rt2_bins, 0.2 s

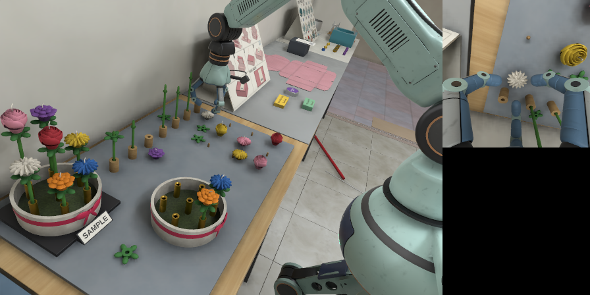R 535 -201 53, 1 1 -100, 19 98 1, 53, tips 0 -35 135, 30 17 136, -30 17 135. Base. Camera 186 638 512, 26 -79 -55, -89 -42 18

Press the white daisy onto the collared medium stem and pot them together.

0 128 128 127 128 128 128 159 128 128 128 128 128 128 128 128 128 128 128 128
